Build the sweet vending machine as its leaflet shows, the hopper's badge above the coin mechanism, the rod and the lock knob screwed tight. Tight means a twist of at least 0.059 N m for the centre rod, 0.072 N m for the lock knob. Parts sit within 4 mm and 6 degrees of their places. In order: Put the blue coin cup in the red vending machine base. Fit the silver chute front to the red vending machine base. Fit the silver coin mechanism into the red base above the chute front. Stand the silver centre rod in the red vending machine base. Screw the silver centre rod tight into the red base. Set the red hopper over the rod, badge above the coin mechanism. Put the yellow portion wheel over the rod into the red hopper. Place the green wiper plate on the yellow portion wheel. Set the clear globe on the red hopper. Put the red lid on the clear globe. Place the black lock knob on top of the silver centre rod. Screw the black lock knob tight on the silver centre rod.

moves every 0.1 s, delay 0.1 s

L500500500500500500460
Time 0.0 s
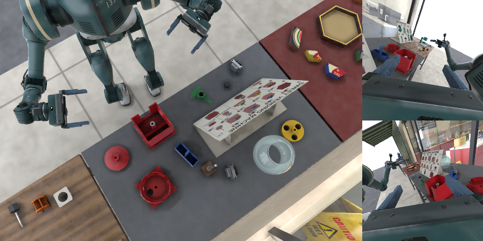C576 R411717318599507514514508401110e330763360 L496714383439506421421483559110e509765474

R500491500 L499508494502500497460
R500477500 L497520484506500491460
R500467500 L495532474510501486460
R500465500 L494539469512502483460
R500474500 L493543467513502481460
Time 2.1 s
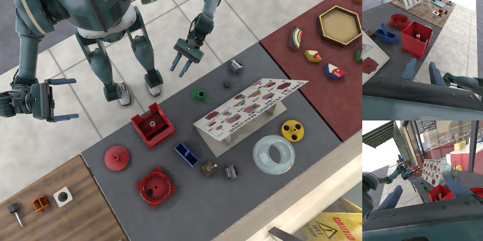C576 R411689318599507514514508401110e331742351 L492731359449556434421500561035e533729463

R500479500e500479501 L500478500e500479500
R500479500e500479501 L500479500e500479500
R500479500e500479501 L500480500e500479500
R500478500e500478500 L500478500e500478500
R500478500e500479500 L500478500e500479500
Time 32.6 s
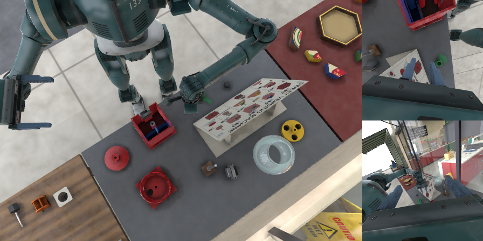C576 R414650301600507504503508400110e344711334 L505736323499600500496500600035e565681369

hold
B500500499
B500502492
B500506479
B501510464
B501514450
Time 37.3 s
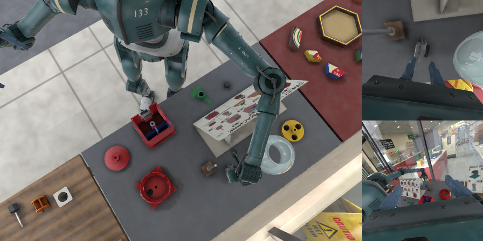C576 R385650325589507455455508411110e340711388 L553760257500600500597500525035e568683327

L494518508
L497516504
L499516502
L500514500
L500509500
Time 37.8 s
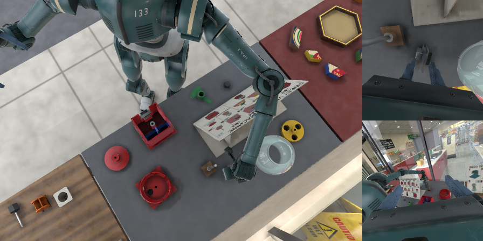C576 R385650325589507455455508411110e340711388 L551769259500600500597500526035e567686327

hold
hold
L500500500500500500465
hold
hold
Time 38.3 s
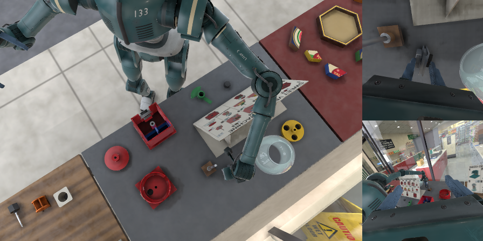C576 R385650325589507455455508411110e340711388 L551770259500600500597500526021e567686327

hold
hold
hold
L500498500
L500491500
L500483499
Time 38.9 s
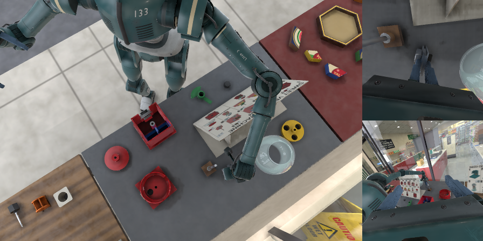C576 R386650325589507455455509411110e340711388 L551770259500600501597500526012e567686327

L500479499
L499479500
L500486500
hold
L500500500500499500500
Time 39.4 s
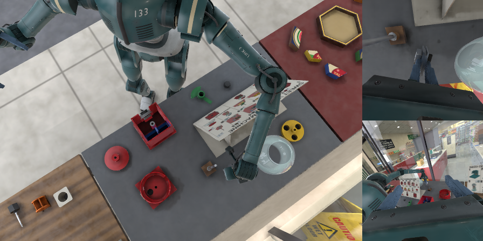C576 R385650325589507455455508411110e340711388 L551761259500600500597500526012e569683328

hold
hold
L503484490498495499500
L506469478497489499500
L506457466494484499500
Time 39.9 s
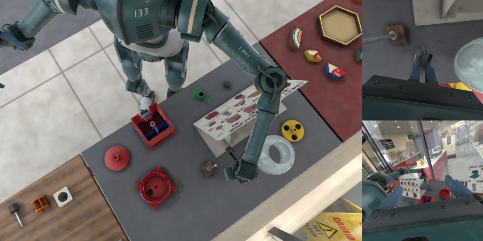C576 R386650325589507455455508411110e340711388 L552757256501600498595500531012e568682327

L502453461492481499500
L492450461490480499500
L481451466490481500500
L466456476489481501500
L453464489488481503500
